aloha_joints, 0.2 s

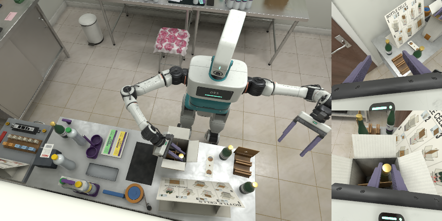R joints 90 57 -81 98 -60 64 -43, 507 -131 200, 13 70 -71, 98 -19 0, 28. L joints 106 91 -59 110 -68 89 -3, 414 382 374, 61 -35 -71, -50 -86 0, 100. Torso joints 370. Base. Camera 828 -133 1315, -47 -11 -88, -19 98 -2
[1.842, 1.594, -1.025, 1.920, -1.183, 1.548, -0.046, 0.78, 1.564, 0.995, -1.409, 1.712, -1.044, 1.113, -0.746, 0.22, 0.370, 0.000, 0.000, 0.000]

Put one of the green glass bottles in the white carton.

[1.842, 1.595, -1.025, 1.921, -1.183, 1.547, -0.046, 0.78, 1.546, 0.997, -1.413, 1.714, -1.051, 1.099, -0.757, 0.33, 0.370, 0.000, 0.000, 0.000]
